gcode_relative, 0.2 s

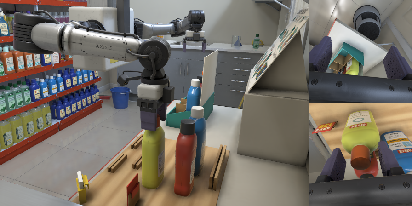R 481 -543 195, 0 0 -100, -1 100 0, 60. L 370 320 268, 0 0 -100, 91 42 0, 94. Camera 716 -1134 461, -35 88 -32, 93 37 2

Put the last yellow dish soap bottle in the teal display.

T1 G91 G1 X-0.3 Y0.3 Z-1.3 A0.0 B0.0 C0.0 S20.4
